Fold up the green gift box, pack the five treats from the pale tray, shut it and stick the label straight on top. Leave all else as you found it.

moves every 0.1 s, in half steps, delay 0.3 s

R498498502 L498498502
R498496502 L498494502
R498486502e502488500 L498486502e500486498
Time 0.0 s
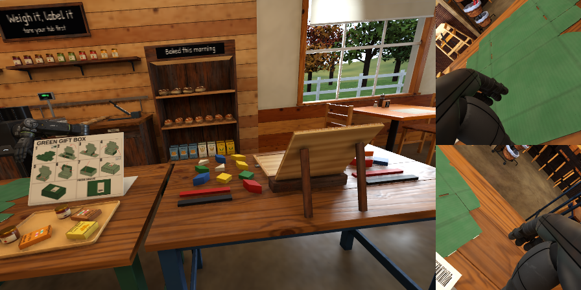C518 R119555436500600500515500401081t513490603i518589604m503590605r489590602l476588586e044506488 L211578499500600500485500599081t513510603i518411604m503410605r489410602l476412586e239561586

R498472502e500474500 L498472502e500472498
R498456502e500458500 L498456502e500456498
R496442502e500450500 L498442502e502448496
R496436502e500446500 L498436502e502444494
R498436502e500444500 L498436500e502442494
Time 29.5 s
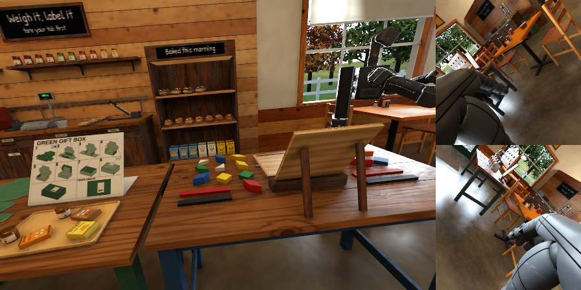C518 R890551513532594488588466466081t513490603i518589604m503590605r489590602l476588586e786539503 L933551583525594477430534563081t513510603i518411604m503410605r489410602l476412586e895539680

B564497443
B564497442
B564497442
B564497442
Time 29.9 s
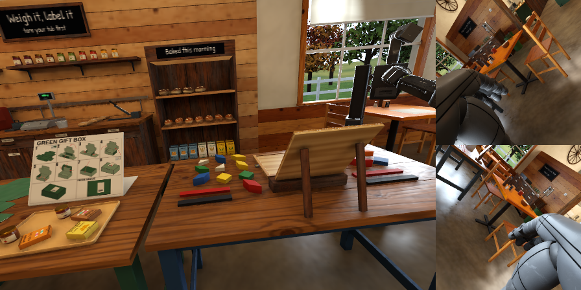C518 R891551481529594483581466452081t513490603i518589604m503590605r489590602l476588586e787539489 L945551544521594473441534574081t513510603i518411604m503410605r489410602l476412586e923539645

B564497443
B563497443
B563497443
B563497444
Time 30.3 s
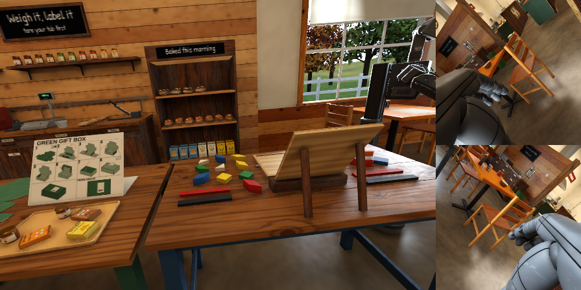C518 R887551449526594478571466439081t513490603i518589604m503590605r489590602l476588586e785539475 L951551501516594470455534582081t513510603i518411604m503410605r489410602l476412586e947539605

B562497445
B560497445
B559497446
B558498447
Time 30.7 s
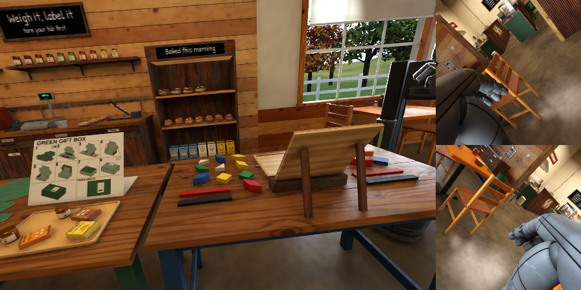C518 R877551418522594474560466428081t513490603i518589604m503590605r489590602l476588586e781539460 L949551459511594468469534589081t513510603i518411604m503410605r489410602l476412586e962539562

B557498449
B556498450
B554498452
B552498453
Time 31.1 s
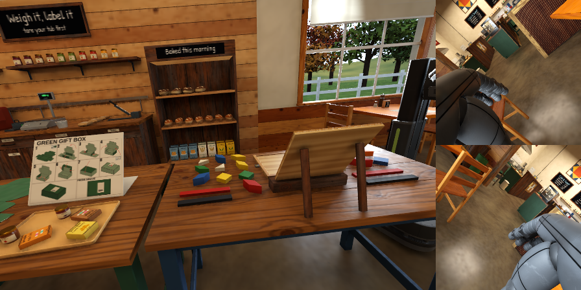C518 R863551391518594471548466419081t513490603i518589604m503590605r489590602l476588586e775539448 L940551420506594466484534593081t513510603i518411604m503410605r489410602l476412586e970539520

B550498455
B548498457
B546498459
B543498461
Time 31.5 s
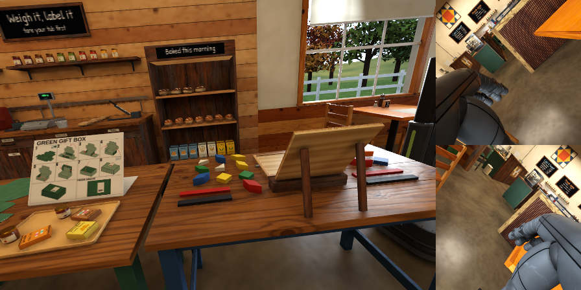C518 R847552369513594469536466413081t513490603i518589604m503590605r489590602l476588586e769539438 L928551386501594466497534594081t513510603i518411604m503410605r489410602l476412586e972539481

B541499463
B539499465
B536499468
B533499470
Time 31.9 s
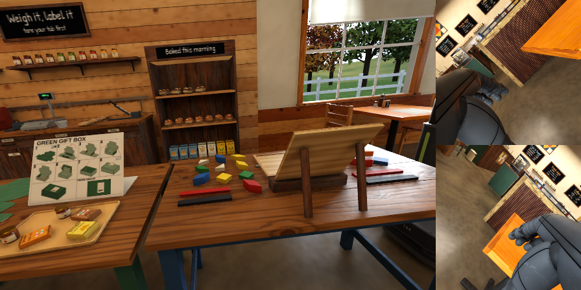C518 R831551352510594468525466409081t513490603i518589604m503590605r489590602l476588586e761539430 L913551359497594466509534594081t513510603i518411604m503410605r489410602l476412586e968539448

B530500473
B528500475
B525500478
B522499480
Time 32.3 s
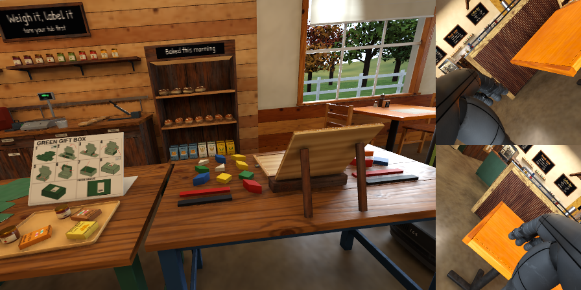C518 R817552339506594467516466407081t513490603i518589604m503590605r489590602l476588586e755539424 L899551339494594467518534592081t513510603i518411604m503410605r489410602l476412586e963539422

B518500483
B515500486
B512500489
B510500492
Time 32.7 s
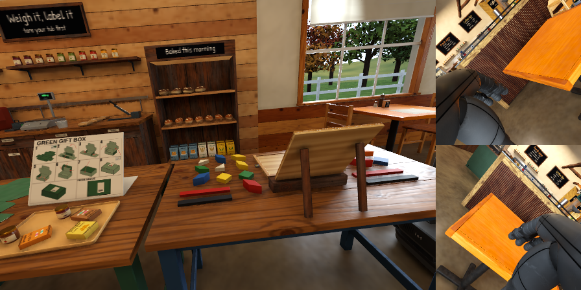C518 R806552332504594466510466406081t513490603i518589604m503590605r489590602l476588586e751539421 L889551326491594467524534591081t513510603i518411604m503410605r489410602l476412586e958539404

B507500494
hold
hold
hold
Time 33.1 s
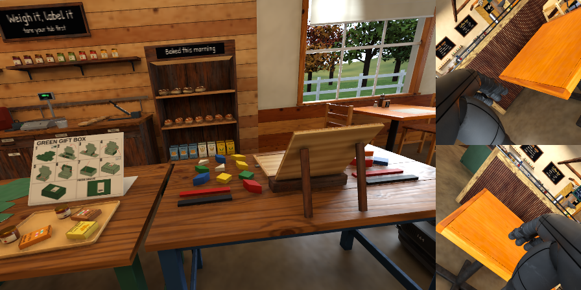C518 R801551329503594466506466406081t513490603i518589604m503590605r489590602l476588586e748539419 L883551320490594467527534590081t513510603i518411604m503410605r489410602l476412586e954539395

hold
hold
hold
hold
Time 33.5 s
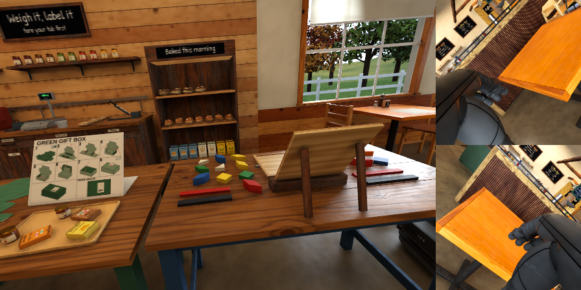C518 R800551328503594466506466406081t513490603i518589604m503590605r489590602l476588586e748539419 L882551319490594467528534590081t513510603i518411604m503410605r489410602l476412586e954539394

hold
hold
B501502497
B504506492
